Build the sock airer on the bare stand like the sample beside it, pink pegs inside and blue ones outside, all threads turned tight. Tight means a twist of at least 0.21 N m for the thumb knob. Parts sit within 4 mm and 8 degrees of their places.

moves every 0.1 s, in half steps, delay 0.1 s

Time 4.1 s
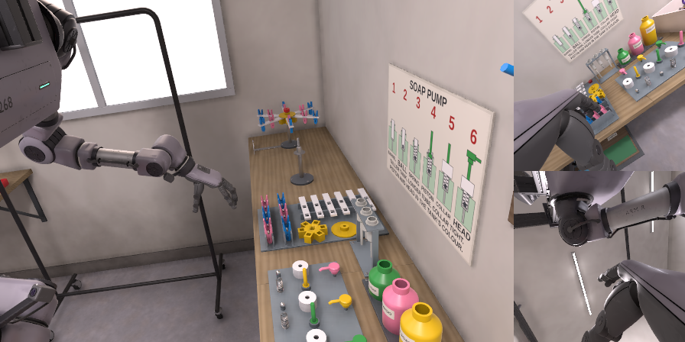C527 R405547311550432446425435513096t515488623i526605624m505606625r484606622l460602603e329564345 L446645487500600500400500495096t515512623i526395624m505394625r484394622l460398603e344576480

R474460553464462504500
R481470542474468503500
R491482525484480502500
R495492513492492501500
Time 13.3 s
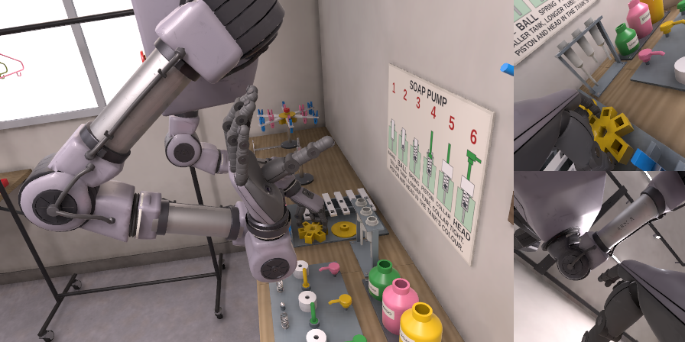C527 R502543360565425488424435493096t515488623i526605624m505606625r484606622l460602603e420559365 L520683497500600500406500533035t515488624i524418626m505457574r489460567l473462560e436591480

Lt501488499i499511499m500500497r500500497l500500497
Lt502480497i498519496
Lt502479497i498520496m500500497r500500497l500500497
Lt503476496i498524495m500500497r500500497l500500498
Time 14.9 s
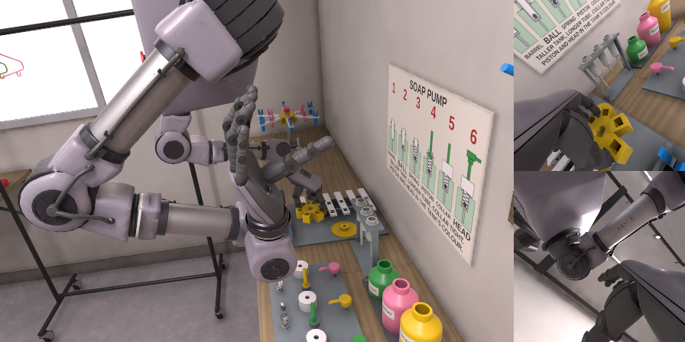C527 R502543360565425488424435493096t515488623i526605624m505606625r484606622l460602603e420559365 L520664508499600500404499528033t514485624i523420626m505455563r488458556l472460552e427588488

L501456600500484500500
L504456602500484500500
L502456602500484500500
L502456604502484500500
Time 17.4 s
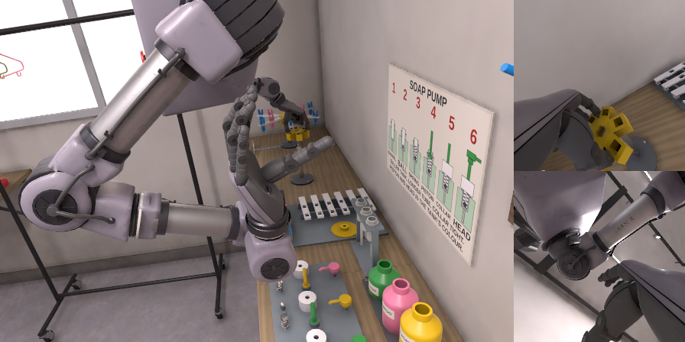C527 R502543360565425488424435493096t515488623i526605624m505606625r484606622l460602603e420559365 L521638597500600501402500482033t514485624i523420626m505455563r488457555l472460551e436556553

L498544502
L498538500
L500524500
L502510500500500500500
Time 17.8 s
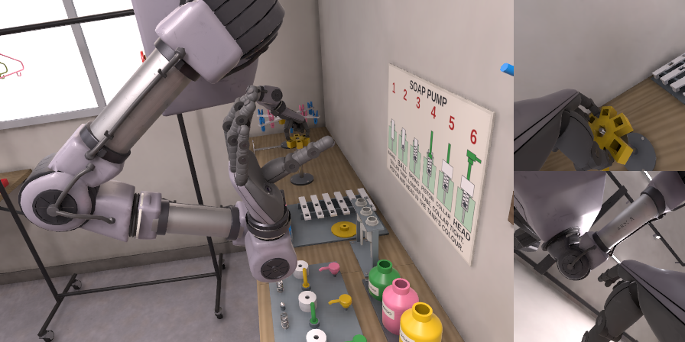C527 R502543360565425488424435493096t515488623i526605624m505606625r484606622l460602603e420559365 L521646598500600501402500482033t514485624i523420626m505455563r488457555l472460551e439563549

hold
L500500500
hold
hold
Lt506475495
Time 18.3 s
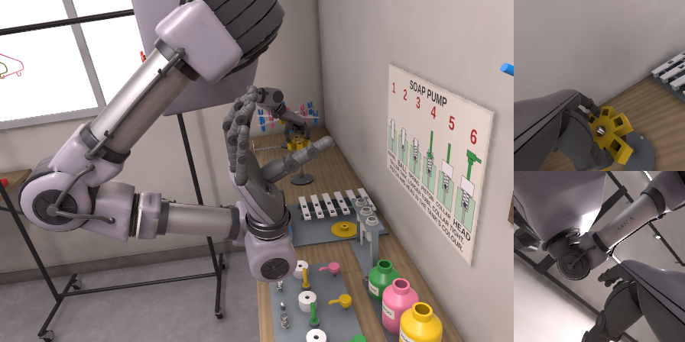C527 R502543360565425488424435493096t515488623i526605624m505606625r484606622l460602603e420559365 L521646598500600501402500482033t514485624i523420626m505455563r488457555l472460551e439564548

L498502502
L498506502
L500510500
L502512498t503475495
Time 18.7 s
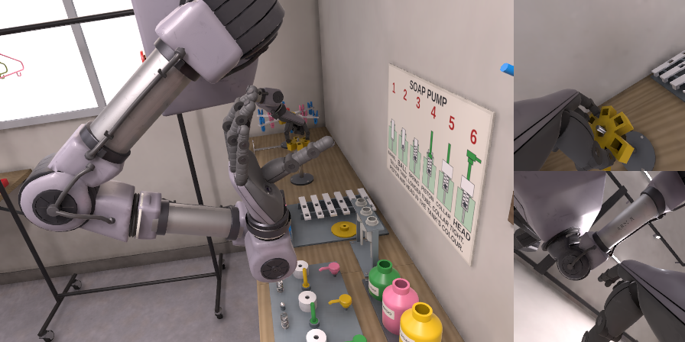C527 R502543360565425488424435493096t515488623i526605624m505606625r484606622l460602603e420559365 L521648598500600501402500482033t516485624i523420626m505455563r488457555l472460551e440564548

L500512500
L498512500
L500512500
L500512500
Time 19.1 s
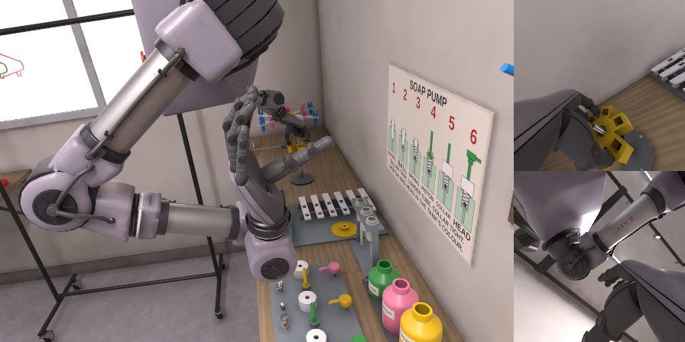C527 R502543360565425488424435493096t515488623i526605624m505606625r484606622l460602603e420559365 L521650598500600501402500482033t516485624i523420626m505455563r488457555l472460551e442566547

L500512500
L498510500
L500510500
L500512500
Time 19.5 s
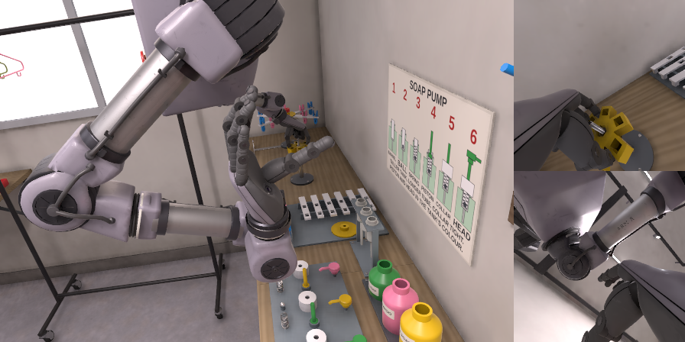C527 R502543360565425488424435493096t515488623i526605624m505606625r484606622l460602603e420559365 L521652598500600501402500482033t516485624i523420626m505455563r488457555l472460551e443568546

hold
Lt503475495
L498500500
hold
hold
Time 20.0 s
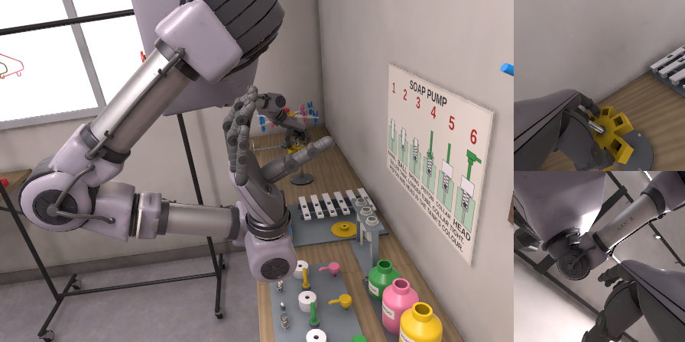C527 R502543360565425488424435493096t515488623i526605624m505606625r484606622l460602603e420559365 L521653598500600501402500482033t515485624i523420626m505455563r488457555l472460551e444568545

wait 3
Lt501487498i499513498
L498498500t500501500i500501500
Li500499500
hold
L500498500t500501500i500501500
L500494500i500499500
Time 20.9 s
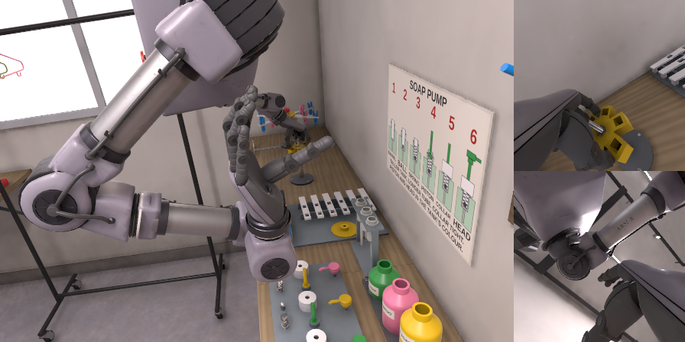C527 R502543360565425488424435493096t515488623i526605624m505606625r484606622l460602603e420559365 L521653598500600501402500482035t515487624i524418626m505455563r488457555l472460551e443568546

L500484500t500506500i500496500m500500501
L500474500t500511500i501491500m500501505r500502504l500501504
L500460502t500515500i501487500m500501506r500503506
L500454500t500509500i501492500m500500506r500501506l500501504
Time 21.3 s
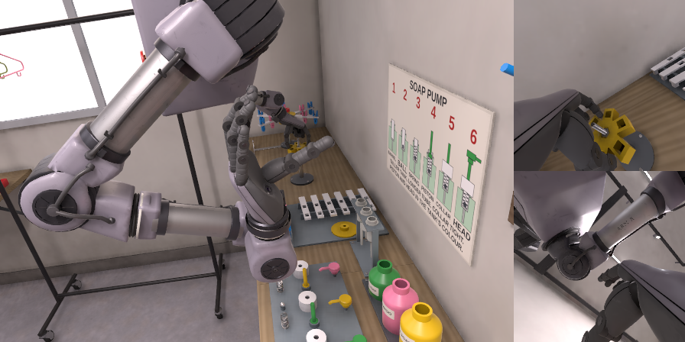C527 R502543360565425488424435493096t515488623i526605624m505606625r484606622l460602603e420559365 L521648598499600501402500482050t515497624i525409626m505456567r488459559l473461554e440565548

L500462500t500502500i500499500m500500506r500501506l500501504
L500478498i500503500m500501505r500501505l500501504
L502490498m500501504
L500496500l500501502
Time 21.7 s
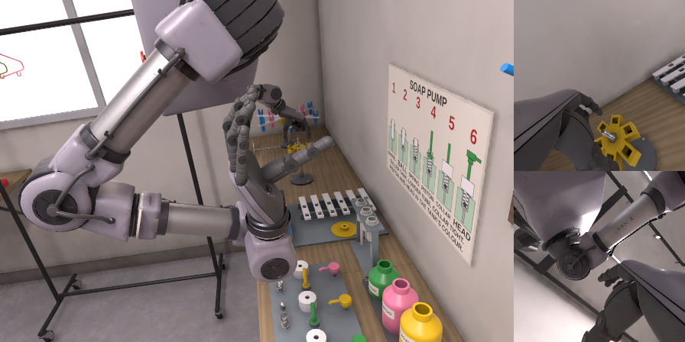C527 R502543360565425488424435493096t515488623i526605624m505606625r484606622l460602603e420559365 L521642598500600501402500482052t515499624i525408626m505457573r489460565l473462558e437560551

hold
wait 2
Lt500501500i500498500m500500504
Lt500505500i501494500m500498521
Lt500510499i501492500m500478542
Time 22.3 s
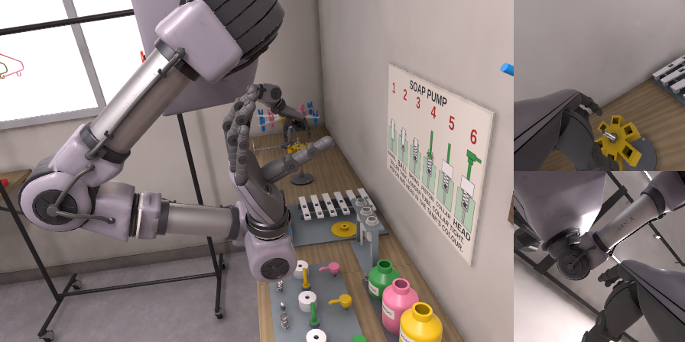C527 R502543360565425488424435493096t515488623i526605624m505606625r484606622l460602603e420559365 L521642598500600501402500482054t515501624i525406626m505457581r489460566l473463559e437560551

Lt500511499i501492500m500445545
Lt500508499i501494500m500446529
Li501495498m500459508
Lm500482500
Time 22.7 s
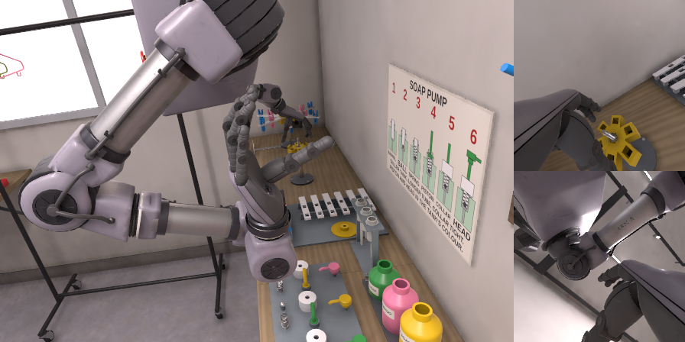C527 R502543360565425488424435493096t515488623i526605624m505606625r484606622l460602603e420559365 L521642598500600501402500482096t515512623i526397625m505399626r489460566l473463559e437560551

Lm500492499
L500502498t500499501i500499500m500502500
L504506485t500495501i500503500m500508500
L508514467500502500500t500492501i499506500m500511500
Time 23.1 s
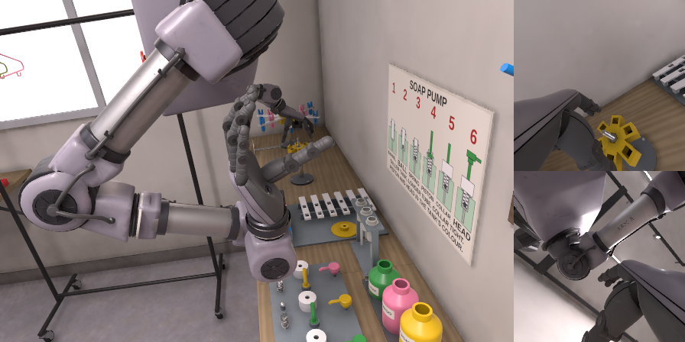C527 R502543360565425488424435493096t515488623i526605624m505606625r484606622l460602603e420559365 L521643596500600501402500482095t515510623i525400626m505400625r489460566l473463559e437560550

L516524444500504500500t500489501i499509500m500511500
L520534427498504500500t500489501i499510500m500511500
L524538415498506500500i499510500m500511500
L524540411500506500500t500496499i499510500m500511500
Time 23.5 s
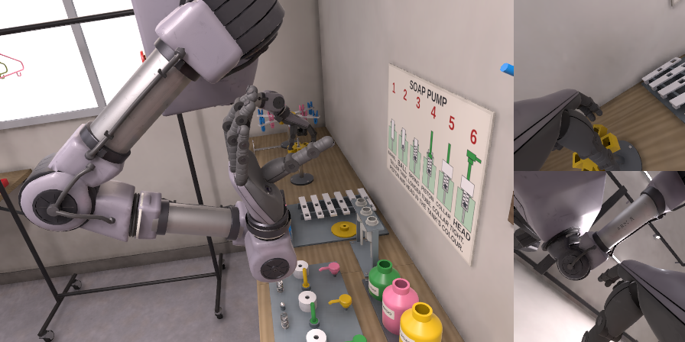C527 R502543360565425488424435493096t515488623i526605624m505606625r484606622l460602603e420559365 L525650580499600501401499486068t515497626i524413626m505414625r489460566l473463559e436569542

L522540407500506500500t500498498i499509499m500505500
L513540406500506500500t500495499i500503499m500505500
L497542406500506498500t500492500i500503500
L480540410500504498500t500499500m500501500
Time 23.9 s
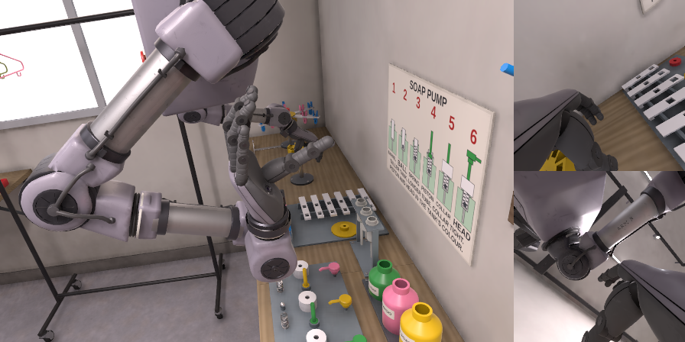C527 R502543360565425488424435493096t515488623i526605624m505606625r484606622l460602603e420559365 L527657563500600501401500489058t515492624i524419625m505420625r489460566l473463559e435580528

L466538413498504500500t500494500i500506500m500504499r500500499l500500499
L462538414498506500500t500499500i500501500m500501500r500500501l500499500
L458538414500506500500t500496500l500500501
L458540414500506500500t500496500i500501500m500501500r500500501l500500501
